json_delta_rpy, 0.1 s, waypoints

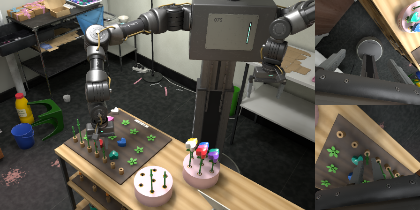R 502 -535 107, 0 -1 -100, 26 -97 1, 22. L 365 131 321, 0 0 -100, 0 -100 0, 110. Camera 1430 -232 1043, -80 -6 -60, -7 100 0

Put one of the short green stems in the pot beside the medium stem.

{"right": {"position": {"x": 0.3, "y": -0.1, "z": -16.3}, "rotation": {"roll": 0.0, "pitch": -0.1, "yaw": 0.0}}, "left": {"position": {"x": 0.4, "y": 0.1, "z": -0.1}}}
